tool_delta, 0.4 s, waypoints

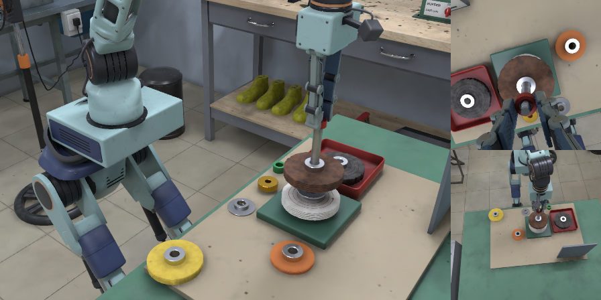R 161 393 759, 1 100 0, -63 1 -78, 27. Base. Camera 630, 0 53 85, 100 0 0

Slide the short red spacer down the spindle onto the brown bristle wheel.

R500500545500500500474 B500500500
